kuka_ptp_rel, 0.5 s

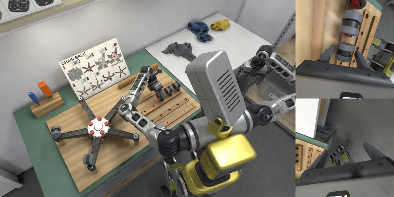R joints 134 89 -109 122 -76 110 -110, 300 -380 257, 0 0 -100, -57 -82 0, 110. L joints 69 26 -67 72 95 -94 -26, 477 88 91, -29 -35 -89, -88 -28 39, 65. Torso joints 377. Base. Camera -231 401 1124, 55 -18 -81, -31 -95 -1

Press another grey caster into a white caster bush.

R: PTP_REL {A1 -0.03, A2 -0.04, A3 -0.03, A4 -0.06, A5 -0.01, A6 -0.03, A7 -0.03}
L: PTP_REL {A1 -0.38, A2 -0.05, A3 0.15, A4 -0.42, A5 0.09, A6 0.27, A7 -0.59}
L: GRIP(25.3)
